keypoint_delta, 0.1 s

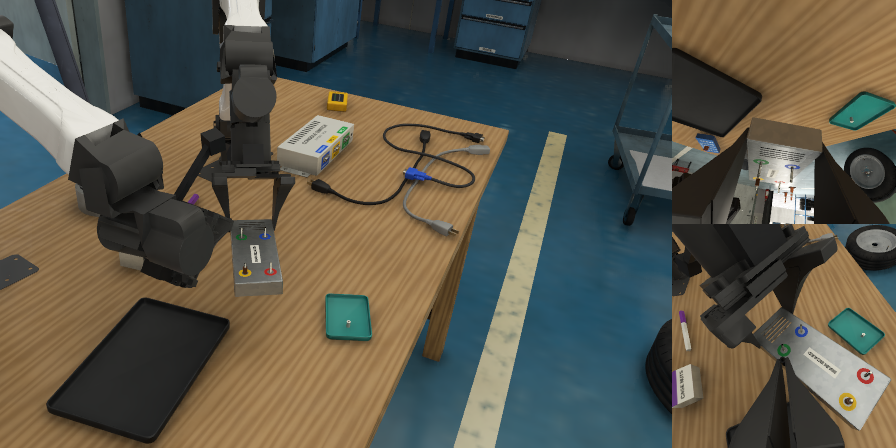R -114 458 711, 41 62 67, 87 -4 -50, 5. L -86 507 788, 10 85 -51, 98 0 18, 64. Camera 635, 5 53 85, 100 -8 0

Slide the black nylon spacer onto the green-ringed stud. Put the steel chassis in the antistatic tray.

R503501505503501498495501502 L500500500490500498510500502
